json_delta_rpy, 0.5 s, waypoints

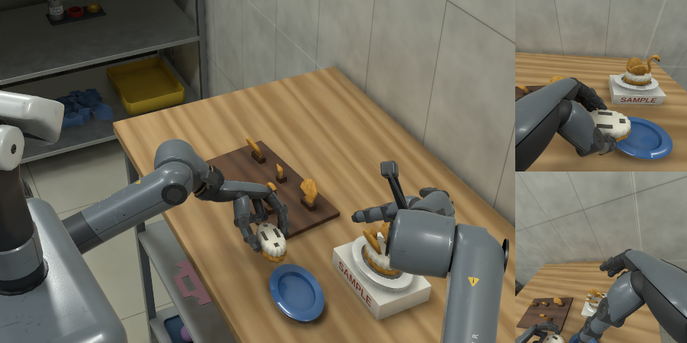R 571 -52 311, 2 81 -59, 99 -10 -11, 96, tips 17 -13 122, 29 106 124, 6 107 125, -18 107 121. L 517 203 80, 10 -63 -77, -99 -17 1, 45, tips 17 -14 124, 26 -73 125, 6 -78 124, -13 -41 62. Base. Camera -28 -659 1029, 41 67 -62, 86 -52 0

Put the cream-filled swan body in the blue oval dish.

{"left": {"position": {"x": 5.8, "y": -80.2, "z": -16.8}, "rotation": {"roll": 0.1, "pitch": -0.3, "yaw": -4.2}, "grip": 0.32, "thumb": {"thumb_x": 0.4, "thumb_y": -3.5, "thumb_z": -0.2}, "index": {"index_x": 0.1, "index_y": 2.6, "index_z": -0.4}, "middle": {"middle_x": 0.0, "middle_y": 1.3, "middle_z": -0.2}, "ring": {"ring_x": 0.1, "ring_y": 0.0, "ring_z": 0.2}}}
